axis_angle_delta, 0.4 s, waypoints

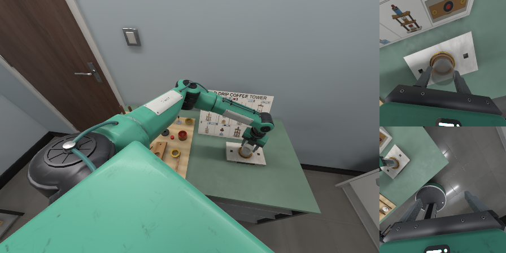R 486 -313 1148, 0 0 -100, 0 -100 0, 110. L 639 32 830, 1 -1 -100, 0 -100 1, 56. Base. Head 38 49. Camera 117 47 1472, 51 41 -76, 62 -78 0

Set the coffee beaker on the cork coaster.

right position: 0.0 0.0 0.0; rotation: -0.20 0.97 0.12 0.1
left position: 0.0 0.0 -0.1; rotation: 0.15 0.99 -0.01 0.8; gripper: 7.1
base: 0.0 0.0 0.0
head: -0.6 -0.1
